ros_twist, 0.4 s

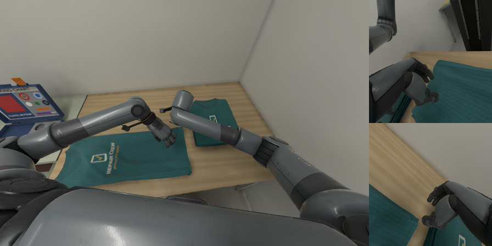R 554 100 929, -5 -2 -100, 95 30 -6, 39, tips 17 19 123, 26 74 124, 6 74 124, -15 75 121. L 385 145 922, 1 -1 -100, 35 94 -1, 38, tips 17 -20 124, 26 -74 125, 6 -74 124, -15 -74 121. Base. Head 7 54. Camera 123 9 1470, 58 7 -81, 12 -99 0

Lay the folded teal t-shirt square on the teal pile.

right_twist: {linear: {x: 0.011, y: -0.008, z: -0.001}, angular: {x: 0.02, y: -0.01, z: 0.40}}
right_gripper: {position: 0.083}
right_thumb: {thumb_x: 0.000, thumb_y: -0.042, thumb_z: 0.000}
right_index: {index_x: 0.004, index_y: 0.041, index_z: 0.000}
right_middle: {middle_x: 0.000, middle_y: 0.043, middle_z: 0.000}
right_ring: {ring_x: -0.002, ring_y: 0.042, ring_z: 0.001}
left_twist: {linear: {x: 0.000, y: 0.000, z: 0.000}, angular: {x: 0.00, y: 0.00, z: 0.00}}
left_gripper: {position: 0.083}
left_thumb: {thumb_x: 0.000, thumb_y: 0.048, thumb_z: 0.000}
left_index: {index_x: 0.002, index_y: -0.048, index_z: 0.000}
left_middle: {middle_x: 0.000, middle_y: -0.047, middle_z: 0.000}
left_ring: {ring_x: -0.002, ring_y: -0.046, ring_z: -0.002}
cmd_vel: {linear: {x: 0.000, y: 0.000}, angular: {z: 0.000}}
head: {pan: 0.00, tilt: 0.00}
